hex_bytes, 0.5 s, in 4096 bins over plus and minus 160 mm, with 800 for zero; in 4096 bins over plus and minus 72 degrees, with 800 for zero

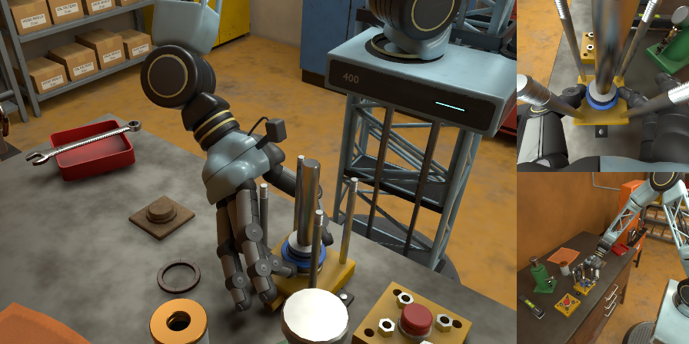R 55 443 447, 58 62 -53, -66 -2 -75, 51, tips 0 -39 175, 30 97 175, 0 35 178, -30 97 175. Base. Camera 1398, 0 58 81, 100 0 0

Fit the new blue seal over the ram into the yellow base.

8197F87F680080080093180066585580084D7D6800A2289B8008537D1800800800
